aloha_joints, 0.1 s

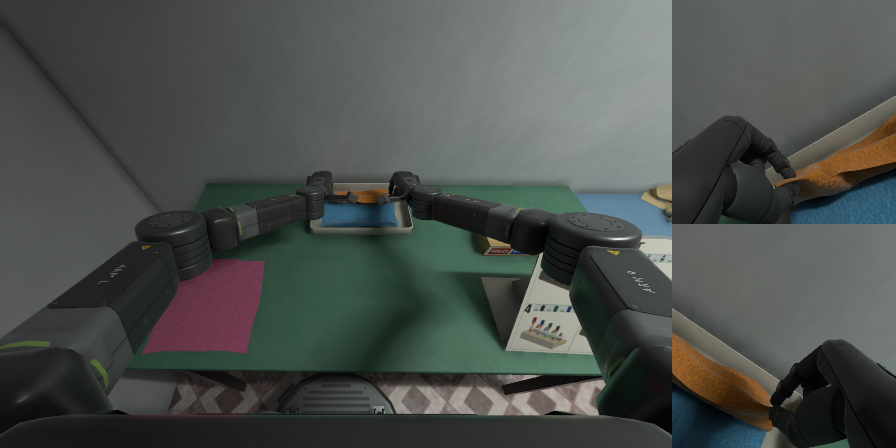R joints 65 31 -97 65 3 -28 94, 669 -185 70, 38 9 -92, 92 5 38, 0, tips 16 40 123, 20 53 124, 6 45 62, -10 43 56, -22 42 51. L joints 63 10 -92 55 3 -38 95, 670 20 70, 38 -14 -92, -92 0 -38, 0, tips 17 -40 123, 19 -54 124, 6 -45 63, -10 -43 56, -22 -41 51. Torso joints 392. Base. Head 0 52. Camera 69 -1 677, 61 0 -79, 0 -100 0
[1.093, 0.177, -1.613, 0.955, 0.057, -0.664, 1.657, 0.00, 0.017, -0.040, 0.123, 0.019, -0.054, 0.124, 0.006, -0.045, 0.063, -0.010, -0.043, 0.056, -0.022, -0.041, 0.051, 1.138, 0.535, -1.691, 1.131, 0.051, -0.493, 1.645, 0.00, 0.016, 0.040, 0.123, 0.020, 0.053, 0.124, 0.006, 0.045, 0.062, -0.010, 0.043, 0.056, -0.022, 0.042, 0.051, 0.392, 0.000, 0.000, 0.000, 0.001, 0.907]

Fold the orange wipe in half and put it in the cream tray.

[1.074, 0.193, -1.612, 0.993, 0.052, -0.686, 1.660, 0.00, 0.017, -0.055, 0.117, 0.020, -0.040, 0.118, 0.006, -0.044, 0.064, -0.010, -0.043, 0.056, -0.022, -0.042, 0.052, 1.118, 0.549, -1.688, 1.161, 0.046, -0.508, 1.647, 0.00, 0.017, 0.056, 0.116, 0.020, 0.037, 0.117, 0.006, 0.044, 0.063, -0.010, 0.042, 0.056, -0.022, 0.042, 0.052, 0.392, 0.000, 0.000, 0.000, 0.001, 0.907]
